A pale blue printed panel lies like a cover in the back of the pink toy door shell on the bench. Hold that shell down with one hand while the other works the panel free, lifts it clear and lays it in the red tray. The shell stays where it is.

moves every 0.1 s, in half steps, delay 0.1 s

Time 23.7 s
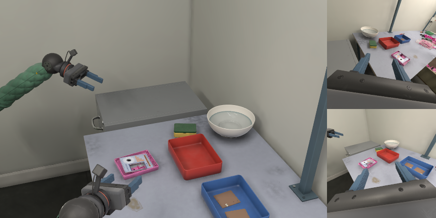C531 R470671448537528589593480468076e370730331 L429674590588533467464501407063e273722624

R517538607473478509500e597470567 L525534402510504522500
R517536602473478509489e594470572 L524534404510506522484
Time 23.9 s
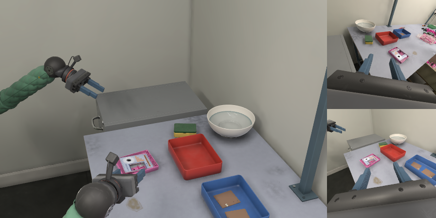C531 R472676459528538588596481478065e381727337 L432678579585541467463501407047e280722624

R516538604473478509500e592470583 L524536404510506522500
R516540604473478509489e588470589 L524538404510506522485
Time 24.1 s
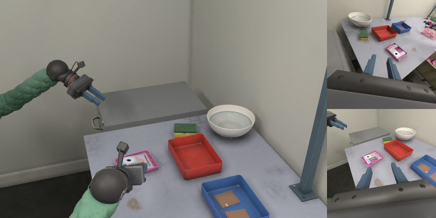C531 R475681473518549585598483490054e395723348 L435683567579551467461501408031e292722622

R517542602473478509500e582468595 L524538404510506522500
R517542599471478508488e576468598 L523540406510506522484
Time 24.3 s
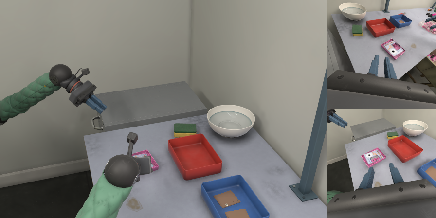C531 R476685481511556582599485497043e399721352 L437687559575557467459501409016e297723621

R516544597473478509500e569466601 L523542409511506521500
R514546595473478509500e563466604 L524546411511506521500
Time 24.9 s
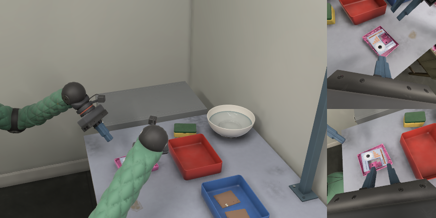C531 R481702512486577562597500523031e419711383 L446703532558576470453501412000e323725609

R500546547483488504500 L514542457506502513500
R497534528489492503500 L510532473505502510500
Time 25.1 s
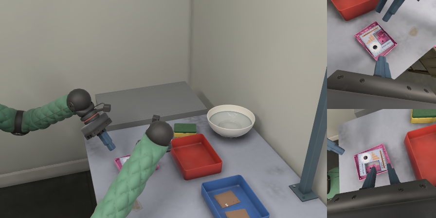C531 R482709518480581555596504529031e422708392 L448709526552580472452500412000e329726605

R496520514493494500500 L505518484
R498506503497498501500
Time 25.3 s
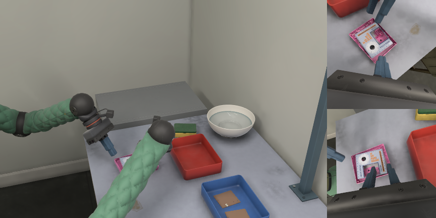C531 R482712521478583551595506532031e423707396 L449712524549583473451500413000e331726603

R498498499
hold
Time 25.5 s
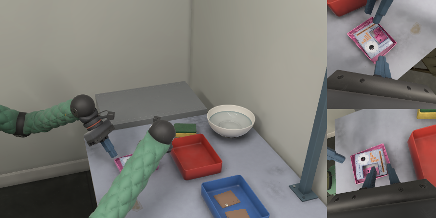C531 R482713521477583551595506532031e423707397 L449713524549583473451500413000e332726602

hold
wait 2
R497494498 L498494496
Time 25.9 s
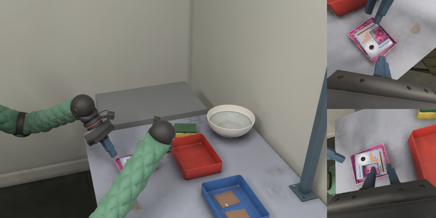C531 R482713521477583551595506532031e423707397 L449713524549583473451500413000e332726602

hold
hold
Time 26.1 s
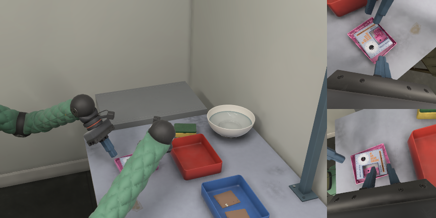C531 R481712521477583551595506532031e423707396 L449712523549583473451500413000e332726602

hold
R494512506499500497500 L504514493
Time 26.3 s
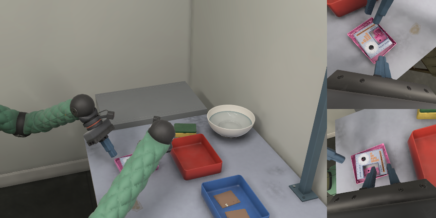C531 R481712521477583551595506532031e423707396 L449712523549583473451500413000e332726602

R488526512 L510532487e503516480
R486530515 L506532490499502502500e500518481
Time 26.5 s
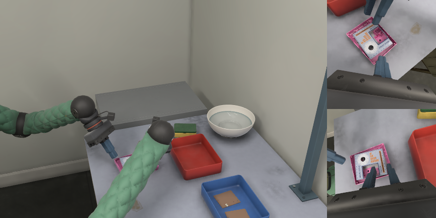C531 R481714522478584550595505532031e423707396 L450715523549583473451500413000e332726602

R492522514 L500520496
R493516512 L498512499500500500500
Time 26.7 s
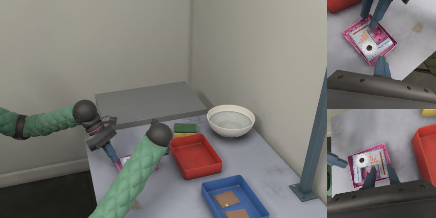C531 R480718523478584550595505532031e422709397 L451718522548583472451499413000e331729600

R495512509 L498506499
R496508507
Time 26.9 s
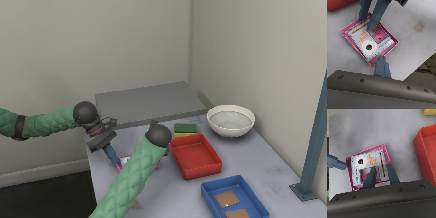C531 R479719525478584550595505532031e422710398 L451719522549583472451499413000e331729600

R498504503
hold
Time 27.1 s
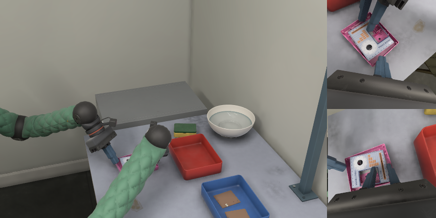C531 R479720525478584550595505532031e421710399 L451719522549583472451500413000e330729600

hold
R498498499500500500469
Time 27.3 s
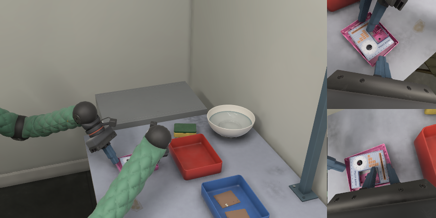C531 R479721525478584550595505532031e421710399 L451719522549583472451500413000e330729600

hold
hold
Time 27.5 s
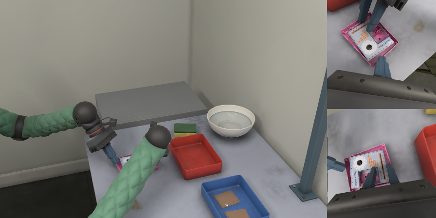C531 R479721526478584550595505532025e421710399 L451719522549583472451500413000e330729600

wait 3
R499488497 L498502499
R499476497
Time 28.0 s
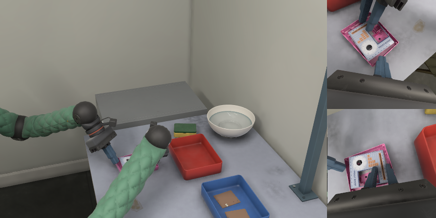C531 R479721526478584550595505532025e421710399 L451719522549583472451500413000e330729600

R499456497500502500500
R503444499500506500500e510482513 L498502499502500501500
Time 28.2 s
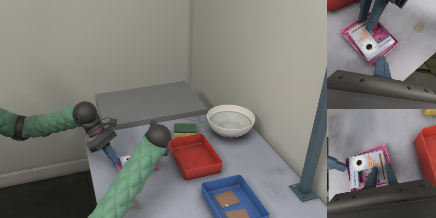C531 R479719525478584550595505532025e422709399 L451719522549583472451500413000e330729600

R515438495499518497500e509484508
R526440492499530497500
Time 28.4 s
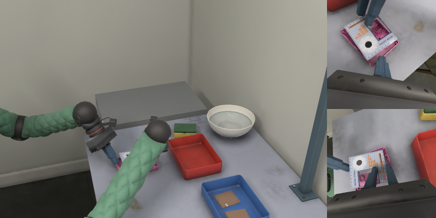C531 R479714525479584551595505530025e423708399 L451719522549583472451500413000e330729600

R537454490499536497500
R543464491501538498500
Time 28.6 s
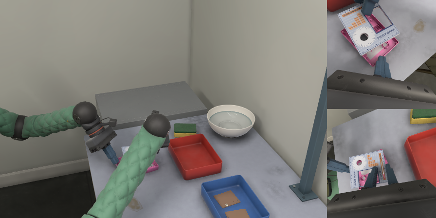C531 R482708524486584552598504520025e424706398 L451719522549583473451500413000e330729600

R547476492501538498500
R549482493499538497500
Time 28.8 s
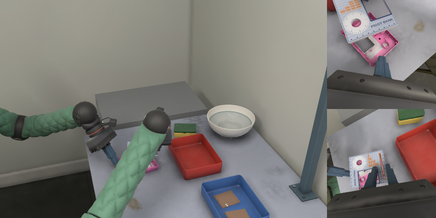C531 R487704524493584554600504506025e425705398 L451719522549583473451500413000e330729600

R548488494499538497500
R548490494500540496500e501500514
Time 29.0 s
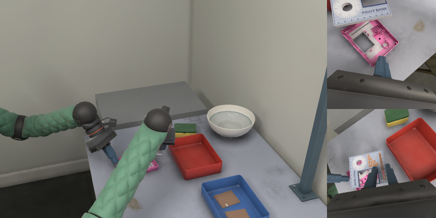C531 R492702523501584554600504492025e425704397 L451719522549583473451500413000e330729600

R549494493500540496500e501502517
R548496494499538497500e503498518
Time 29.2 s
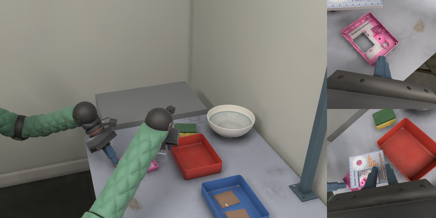C531 R497702522510584553598502478025e425703398 L451719522549583473451500413000e330729600

R547496496499538497500e504496521
R547498496499540497500
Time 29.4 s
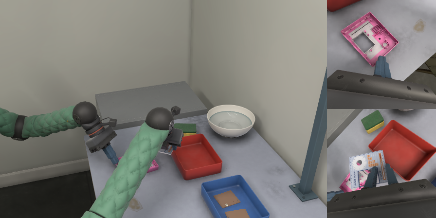C531 R503702522518584551594502465025e426703399 L451719522549583473451500413000e330729600

R545500495500540496500
R543500496500538496500
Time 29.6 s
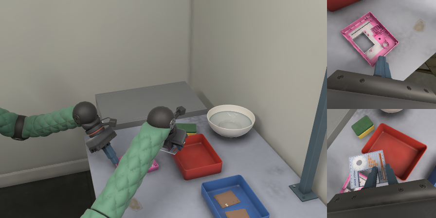C531 R508702522525584548588501452025e426703401 L451719522549583473451500413000e330729600

R543502496499538497500
R543504498499538497500
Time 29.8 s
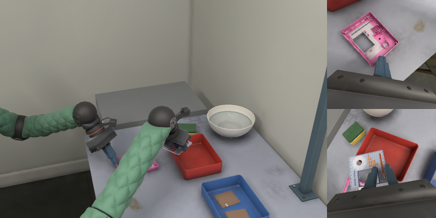C531 R514702521534584543578500437025e426702403 L451719522549583473451500413000e330729600

R542506500499538497500
R539506498499538497500
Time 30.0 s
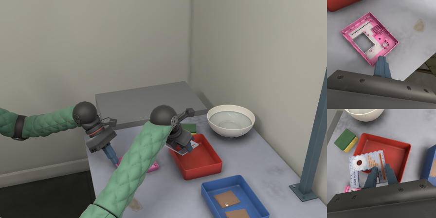C531 R518703521540584537569499427025e427701406 L451719522549583473451500413000e330729600

R536506499499536497500
R529506499499530497500
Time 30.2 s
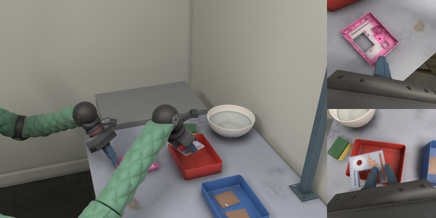C531 R522704521544583533561499421025e427701408 L451719522549583472451500413000e330729600

R517502499499518497500e506486520
hold
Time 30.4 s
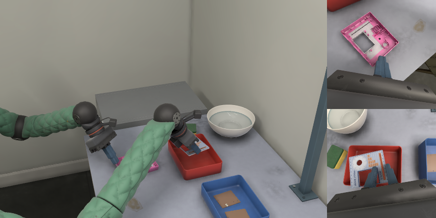C531 R525705521548583527551498414025e427700411 L451719522549583472451500413000e330729600

hold
hold
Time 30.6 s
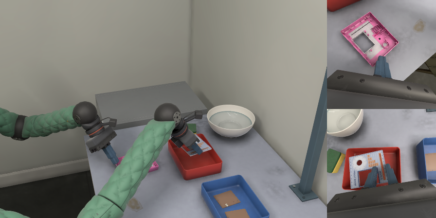C531 R526705521550583525548497413025e428699410 L451719522549583472451500413000e330729600

R502526497500512500500e506490501
R503554495502526501500e511480493
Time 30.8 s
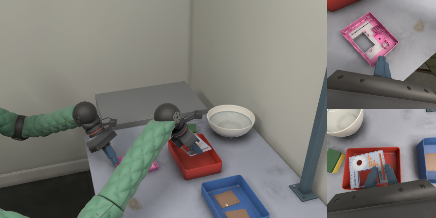C531 R526705521550583525549498413025e428699410 L451719522549583472451500413000e330729600

R499570494502530501500e509486494
R493560496500524500500e506490501
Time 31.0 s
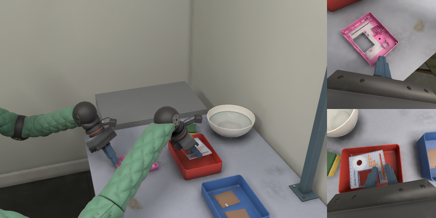C531 R527713521552583520538498407025e429697408 L451719522549583472451500413000e330729600

R492548498500516500500e506492506
R497524498e505490503
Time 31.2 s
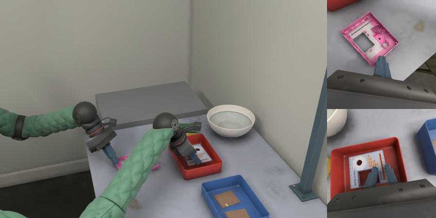C531 R526718521553583516532498405025e429696408 L451719522549583473451500413000e330729600

R498510496
hold
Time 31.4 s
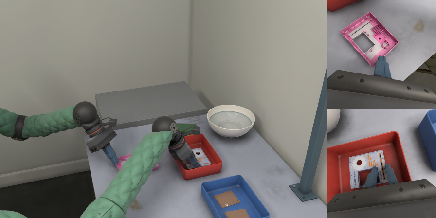C531 R526722521554583514529498404025e430695406 L451719522549583473451500413000e330729600

hold
hold
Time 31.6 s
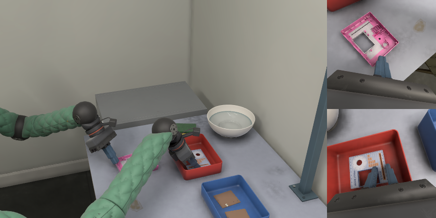C531 R526722520554583515529498404025e430695406 L451719522549583473451500413000e330729600

R498496499500500500515
R498496499500500500507
hold
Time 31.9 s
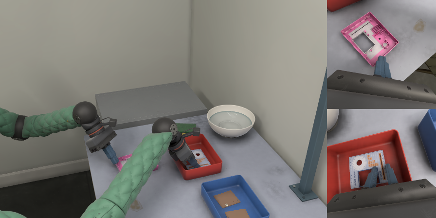C531 R526722520554583515529498404025e430695406 L451719522549583473451500413000e330729600

hold
hold
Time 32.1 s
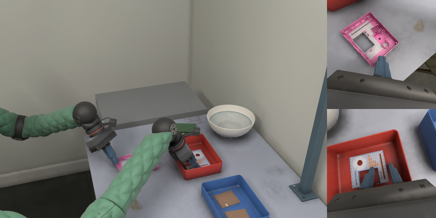C531 R526722520554583515529498404032e430695406 L451719522549583473451500413000e330729600

hold
R498488499 L499494497
R498474499 L498480499
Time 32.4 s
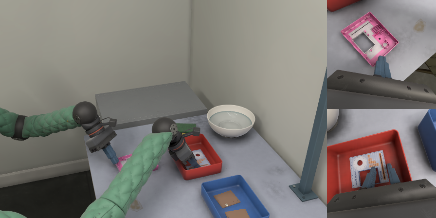C531 R526722520554583515529498404032e430695406 L451719522549583473451500413000e331729600

R495446497 L492454502
R489416495 L482422506
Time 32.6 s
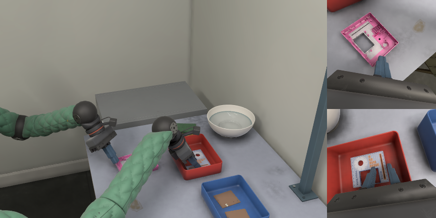C531 R526719520554583515529498404032e431693406 L451717522549583473451500413000e332728601

R478396494500500500523 L471406513500500500540
R466394491 L460404520500500500540e514472520
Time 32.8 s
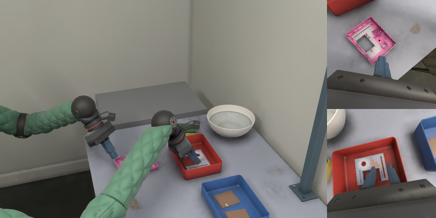C531 R525710520554583515529498404032e433689405 L449708523549583473451500413000e334724603

R462406489 L453420523500500500540
R462426489 L456438522500500500538
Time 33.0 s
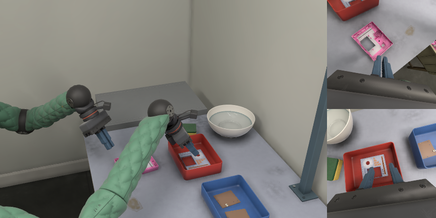C531 R522701520554583515529498404053e434688404 L445701525549583473451500413017e334723604

R473452490 L468462518
R484476495 L484480507
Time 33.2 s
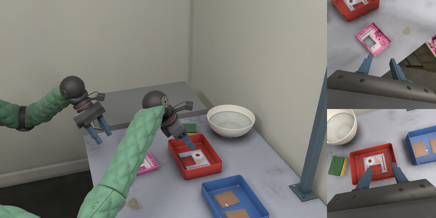C531 R517692518554583515529498404055e435685402 L440693528549583473451500413055e333720608

hold
hold
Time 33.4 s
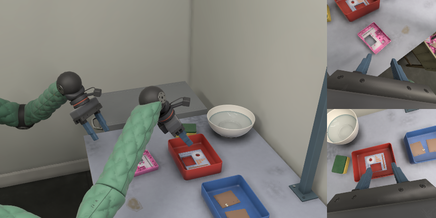C531 R516691518554583514529498404055e435684402 L439692529549583472451500413055e333719608

R499498497
hold
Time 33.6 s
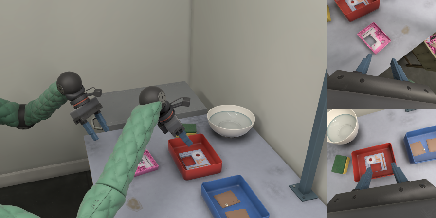C531 R516691518554583514529498404055e435684402 L439692529549583472451500413055e333719608

hold
hold
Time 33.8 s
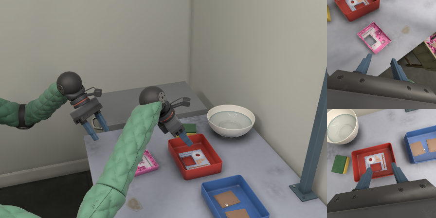C531 R516691518554583514529498404055e435684402 L439692529549583472451500413055e333719608

hold
hold
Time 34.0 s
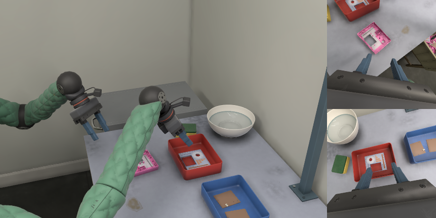C531 R516691518554583514529498404055e435684402 L439692529549583472451500413055e333719608

hold
hold
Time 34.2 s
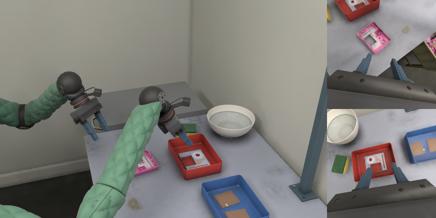C531 R516691518554583514529498404055e435684402 L439692529549583472451500413055e333719608

hold
hold
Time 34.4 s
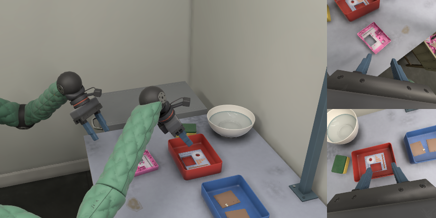C531 R516691518554583514529498404055e435684402 L439692529549583472451500413055e333719608

done
